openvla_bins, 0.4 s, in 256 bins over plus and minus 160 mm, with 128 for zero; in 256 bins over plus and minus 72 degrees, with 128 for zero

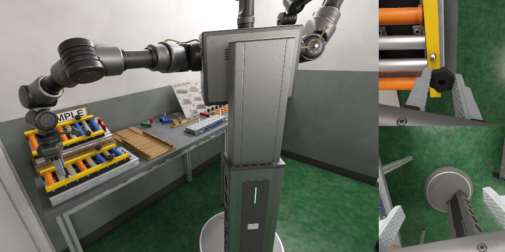R 507 -349 1038, 7 92 38, 79 18 -58, 110. L -487 170 724, 7 92 38, 48 30 -82, 30. Base. Camera 525, -7 -92 -38

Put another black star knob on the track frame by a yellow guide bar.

128 128 128 128 128 128 255 128 132 129 128 127 129 0 128 128 128
